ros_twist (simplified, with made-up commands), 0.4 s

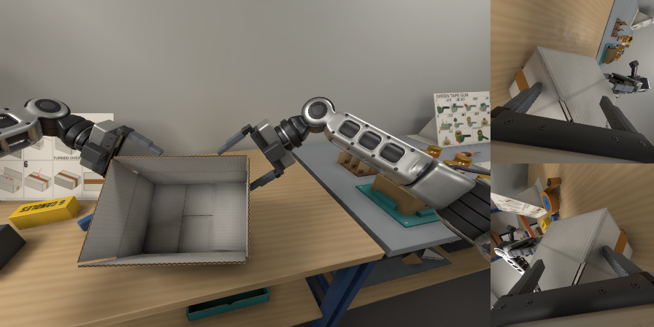R 492 13 199, -4 80 -60, -6 -60 -80, 110. L 490 233 198, -4 -80 -59, 6 -60 80, 110. Base. Camera 130 -1 423, 86 -1 -50, -1 -100 0

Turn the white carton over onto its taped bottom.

right_twist: {linear: {x: 0.058, y: -0.004, z: -0.112}, angular: {x: 0.00, y: 0.70, z: 0.00}}
right_gripper: {position: 0.110}
left_twist: {linear: {x: 0.057, y: -0.004, z: -0.109}, angular: {x: 0.00, y: 0.73, z: 0.01}}
left_gripper: {position: 0.110}
cmd_vel: {linear: {x: 0.000, y: 0.000}, angular: {z: 0.000}}
